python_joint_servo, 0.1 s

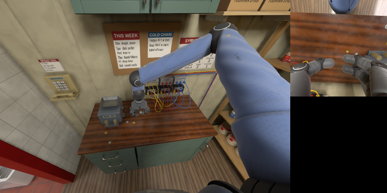R joints 106 22 -118 120 -66 -6 96, 652 -39 1097, 15 -1 -99, 2 100 -1, 21, tips 0 -22 159, 15 21 160, -15 21 160. Torso joints 900. Base. Camera 142 -16 1724, 75 -10 -65, -13 -99 0
arm.servo_j([1.854, 0.386, -2.054, 2.095, -1.148, -0.110, 1.672])
arm.gripper.move(0.021)
arm.move_thumb(0.000, -0.022, 0.159)
arm.move_index(0.015, 0.021, 0.160)
arm.move_middle(-0.015, 0.021, 0.160)
torso.move(0.900)
base.move(0.000, 0.000, 0.000)

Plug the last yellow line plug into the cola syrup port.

arm.servo_j([1.839, 0.385, -2.050, 2.111, -1.140, -0.124, 1.685])
arm.move_thumb(0.000, -0.023, 0.159)
arm.move_index(0.015, 0.022, 0.161)
arm.move_middle(-0.015, 0.022, 0.160)
